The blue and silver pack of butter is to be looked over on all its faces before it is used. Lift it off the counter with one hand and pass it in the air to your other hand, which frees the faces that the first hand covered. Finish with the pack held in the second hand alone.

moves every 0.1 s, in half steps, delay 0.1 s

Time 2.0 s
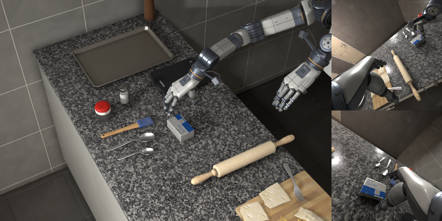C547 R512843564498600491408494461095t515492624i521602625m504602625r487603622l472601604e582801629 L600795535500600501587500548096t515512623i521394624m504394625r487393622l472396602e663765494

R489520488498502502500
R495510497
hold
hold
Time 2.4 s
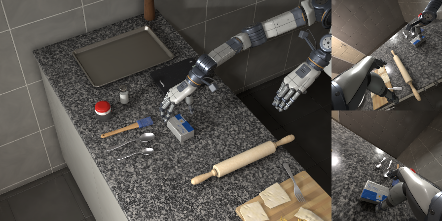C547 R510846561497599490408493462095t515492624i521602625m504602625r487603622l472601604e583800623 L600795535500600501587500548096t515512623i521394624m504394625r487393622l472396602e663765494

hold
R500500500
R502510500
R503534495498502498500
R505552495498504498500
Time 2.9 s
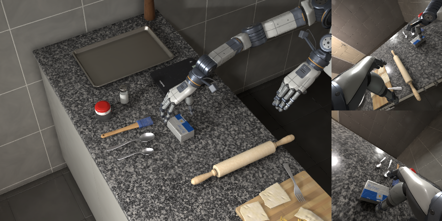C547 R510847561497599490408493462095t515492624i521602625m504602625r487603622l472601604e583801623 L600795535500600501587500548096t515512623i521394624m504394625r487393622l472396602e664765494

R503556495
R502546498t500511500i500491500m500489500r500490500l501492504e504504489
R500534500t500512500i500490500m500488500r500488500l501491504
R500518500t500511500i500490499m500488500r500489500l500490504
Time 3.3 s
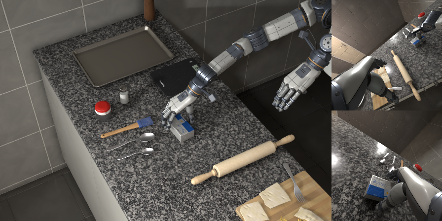C547 R511858560497599489407493464082t515498625i521596626m504595625r488596622l472597606e585804621 L600795535500600501587500548096t515512623i521394624m504394625r487393622l472396602e663765494

Rt500511500i500490500m500488500r500488500l500491502
R500502500t500512500i500488500m500488500r500488500l500492501
Rt500502500i500499500m500501500r500500499l500497500
Rt500510500i500499500m500502500r500499500
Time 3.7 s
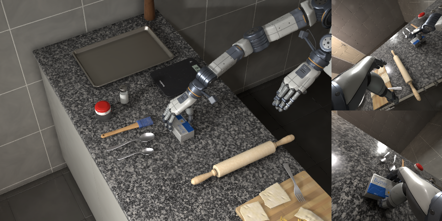C547 R511860560497599489407493464061t516507625i521582626m504583626r487585622l472586609e585804620 L600795535500600501587500548096t515512623i521394624m504394625r487393622l472396602e663765494

Rt500518499i500496500m500499499r500498500l501499500
Rt500522498i500492500m500496499l501497501
hold
Rt500522497i500490499m500492499
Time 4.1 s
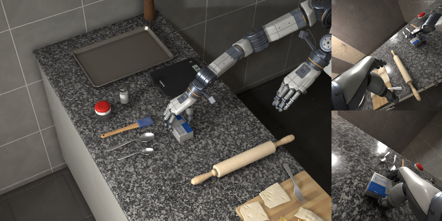C547 R511860560497599489407493464058t517511625i521583626m504585625r487587622l471587609e585804620 L600795535500600501587500548096t515512623i521394624m504394625r487393622l472396602e664765494

Ri500489499m500491499l501498500
Rt499522497r501496500
hold
Rt498522496l501497500
R502488500 L498502502500504502500t500490501i500510501m500511500r500511500l500508504
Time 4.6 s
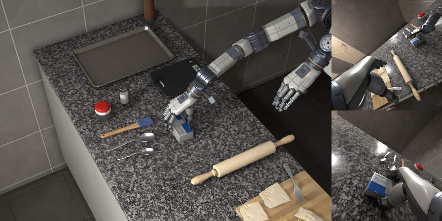C547 R511860560497599489407493464056t517511625i521582626m504584625r488586622l471586609e585804620 L600795535500600501587500548096t515512623i521394624m504394625r487393622l472396602e664765494

R504464499499500496500 L493504506502510508500t500489501i500512501m500512500r500512500l500509505
R510440500496496491500 L488508509504518516500t500487501i500513500m500512500r500512500
R522420499490492484500m501493499l502496501 L484512512507524521500t500497500i500501500m500501500l501505502
R537418500489488478500 L480514513507528523500t500490501i500504501m500503500r500505500l501505502
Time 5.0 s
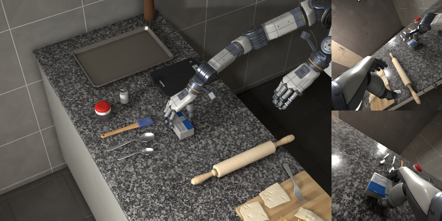C547 R512854560501599488407496463056t517511624i521582626m504583625r488585622l471585609e583802623 L598796536494600502591505542079t515500624i521407625m504406625r487405622l472404607e665767493

R549420501485486473500 L478514513508530525500t500498500i500502500m500501500
R562430500485486469500t497522497l502498500 L479514515508528525500t500491500i500507500m500504500r500502500l500502501
R569438498485484469500 L479514515507528523500t501485500i500509500m500505500
R575448497484484467500 L480514513507528523500t500501500i500499500m500501500
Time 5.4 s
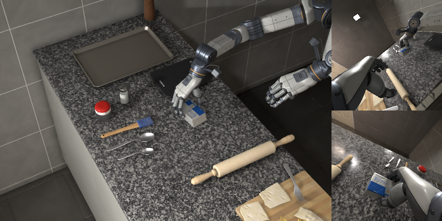C547 R523837560521596479411509455056t517511624i521581626m504583625r488585622l472585609e581798630 L593799539477597511595520523069t515494625i521411626m504408625r488410622l473409608e672775489

R582456498484484467500 L480516513507528523500i500497500m500501500
R583462495484484467500e504516518 L480514513507526523500t499509499
R583468495484484467500 L478514513507526523500
R583476495486486464500 L478514513507528523500
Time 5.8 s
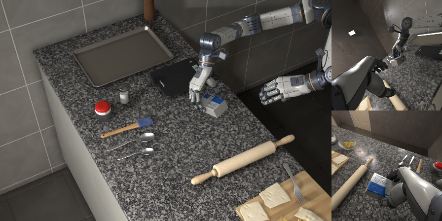C547 R541827559545585472421523443056t516511625i521581626m504583625r488585622l472586609e581799636 L588802542465591521593535504068t515494625i521412626m504411625r488410622l472409609e678782488

R582482498486486464500 L478514511505528523500
R573488498485486469500 L480512511507524523500
R563494496485486473500 L482512510507522521500e504508501
R547496498488488476500 L488510509506518515500
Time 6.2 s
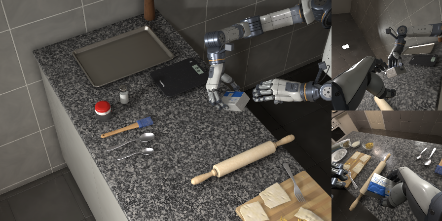C547 R559822558566568470434534432056t516511625i521581626m504583625r488586622l472586609e583804639 L583805545455583533585551488069t515495624i521412626m504411625r488410622l472409609e681787488

R533498499492492481500 L489506507503514512500
R518500498495496489500 L493504504502508508500
R508500498 L496500501
hold
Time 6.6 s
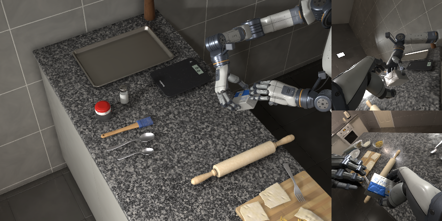C547 R567822558577557470443537426056t516511625i521581626m504583625r488586622l472586609e584807640 L581806547451578539578559481069t515495624i521412626m504411625r488410622l472409609e681787488

hold
L486514511502500502500
L472530521504500501500t500493500i500504500m500506500r500506500l500505501
L466538522504500501500t500487500i500510500m500512500r500512500l500512501
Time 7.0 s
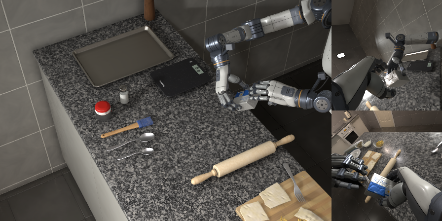C547 R567821558577556470444537426056t516511625i521581626m504583625r488586622l472586609e585807640 L579807547451577540578560481069t515495624i521412626m504411625r488410622l472409609e680788488

L470536519t500487500i500510500m500512500r500512500l500512500
Rt500523497i499491499r499497500l501496501 L479528515t500489500i500511500m500512500r500512500l500509499
L488518511t500491500i500513500m500511500r500511500l500510500
L495510505t500492500i500507500m500505500r500505500l500505500
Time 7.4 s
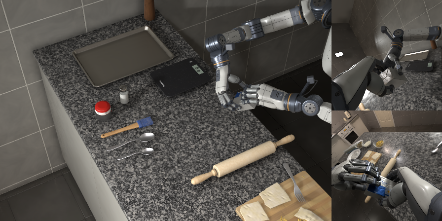C547 R567822558577556470444537426056t516511625i521581626m504583625r488586622l472586609e585807640 L573815552451576542578560482042t515481624i521423626m504425626r488424622l473423609e673795491

Rl502497500 Lt500501499i500502499m500501499r500501500l500506500
Lt501492498i500504498m500501499r500501499
Lt501483496i500509497m500504498r500503499
Lt502479495i500511498m500506499
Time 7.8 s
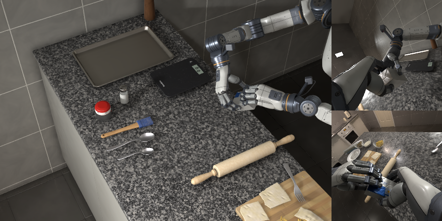C547 R567822558577556470444538426056t516511625i520582626m504583625r487585622l471586609e585807640 L572816552450576542578561482037t515480624i521428625m504428625r487428622l472431609e673797492

hold
R500498500t500517498i501493499m500495499 Lt501480495i499512498m500507499l500501500
Rt500506500i500498500m500498500r500499500l501499500 Lm500507498
Rt500499500i500501500m500501500r500501500l500501500
Rt500497500i500503500m500503500r500503500l501500500
Rt500496500i500505500m500505500r500505500l501506499
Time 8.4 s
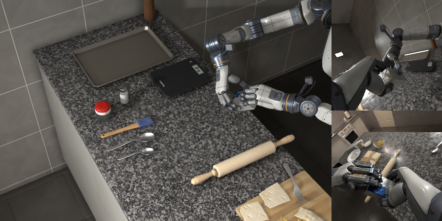C547 R567822558577556470444538426059t515509625i520583626m504584625r487586622l470586608e585807640 L572816552450576542578560482034t515478624i521429625m504429625r487429622l472432609e673797492

Rt500491500i500510500m500509500r500508500l500511498
Rt500493500i500508500m500507500r501506500l501507499
Ri500504500m500503500r501501500l501502500
Rt500493500i500506500m500506500r501505500l501503499
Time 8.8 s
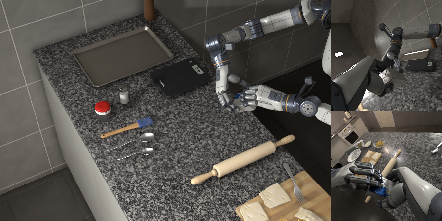C547 R567821558577556470444537426076t515502625i520592626m504593625r487594622l471596606e584807640 L572816552451576542578560482034t515478624i521429625m504429625r487429621l472432609e673797492

R491498506t500487498i500510499m500513500r500512500l500509495
R478496511l500508496
R462492521500502500500i501505499r500507499l500506497
R449490530502506500500i501504500
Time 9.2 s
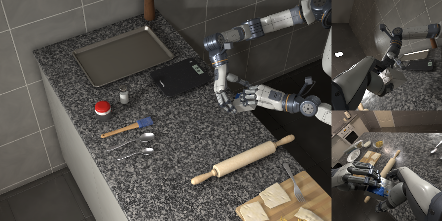C547 R565821559577556470444538426096t515490623i520602625m504605626r487604622l472601604e584806639 L572816552450576542578560482034t515478624i521429625m504429625r487429621l472432609e672797492

R441490540502508502500r500501500
R437492545502508502500i500501500
R442494544502508502500
R452498540502506502500
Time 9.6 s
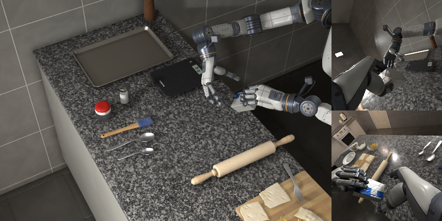C547 R552819567575557467440538430096t515488623i521605624m504606625r487607622l472604602e582801639 L572816552450576542578560482034t515478624i521429625m504429625r487429621l472432609e672797492

R466500530502504502500
R476500520
R488500511
hold
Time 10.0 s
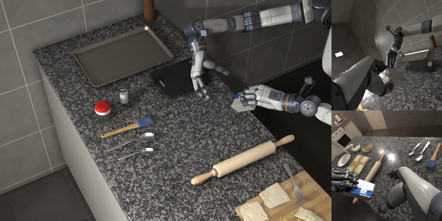C547 R544819573574558465438539432096t515488623i521606624m504606625r487607622l472604602e580796639 L572816552450576542578560482034t515478624i521429625m504429625r487429621l472432609e672797492

R500500500500502500500
hold
hold
hold
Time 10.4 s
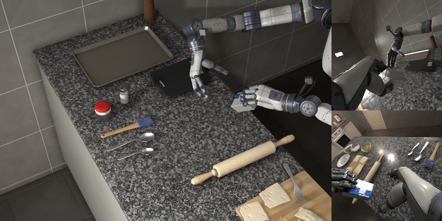C547 R544819574574558465437539433096t515488623i521606624m504606625r487607622l472604602e580796639 L572816552450576542578560482034t515478624i521429625m504429625r487429621l472432609e672797492

hold
hold
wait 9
Lt500480495
hold
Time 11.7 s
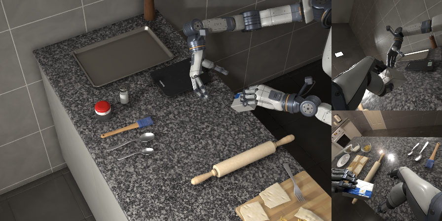C547 R544819574574558465437539433096t515488623i521606624m504606625r487607622l472604602e580796639 L572816552450576542578560482034t515478624i521429625m504429625r487429621l472432609e672797492

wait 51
Lt502480495
hold
hold
hold
hold
hold
hold
hold
hold
hold
hold
hold
hold
hold
hold
hold
hold
hold
hold
hold
hold
hold
hold
hold
hold
hold
hold
hold
hold
hold
hold
hold
hold
hold
hold
hold
hold
hold
hold
hold
hold
hold
hold
hold
hold
hold
hold
Lt500480495
hold
hold
hold
hold
hold
hold
hold
hold
hold
hold
hold
hold
hold
hold
hold
hold
hold
hold
hold
hold
Lt502480495
done
